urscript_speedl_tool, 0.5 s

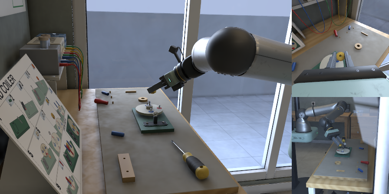R 37 314 1014, -72 57 38, 47 -1 88, 25. Base. Camera 429, 1 32 95, 100 -3 0

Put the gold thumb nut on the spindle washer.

speedl(in_tool([-0.033, -0.073, -0.025, 0.03, 0.00, -0.02]), a=5)
rq_move(254)
set_base([0.000, 0.000, 0.000])
